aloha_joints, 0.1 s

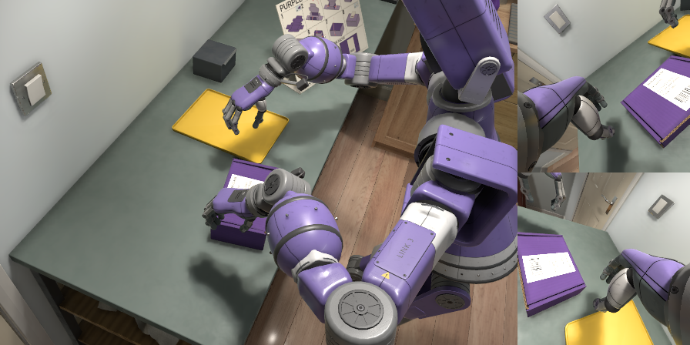R joints 64 31 -42 110 54 -79 8, 494 -47 167, 2 5 -100, 70 72 5, 41, tips 15 19 124, 21 75 125, 4 75 125, -12 76 122. L joints 110 79 -105 137 44 -61 67, 413 243 159, 4 0 -100, -100 7 -4, 41, tips 15 -19 124, 21 -75 125, 4 -75 125, -13 -76 122. Torso joints 487. Base. Camera 214 795 994, 17 -64 -75, -93 -35 8
[1.919, 1.380, -1.833, 2.389, 0.767, -1.056, 1.170, 0.43, 0.015, -0.019, 0.124, 0.021, -0.075, 0.125, 0.004, -0.075, 0.125, -0.013, -0.076, 0.122, 1.124, 0.549, -0.727, 1.925, 0.940, -1.381, 0.141, 0.43, 0.015, 0.019, 0.124, 0.021, 0.075, 0.125, 0.004, 0.075, 0.125, -0.012, 0.076, 0.122, 0.487, 0.000, 0.000, 0.000]

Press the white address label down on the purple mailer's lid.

done
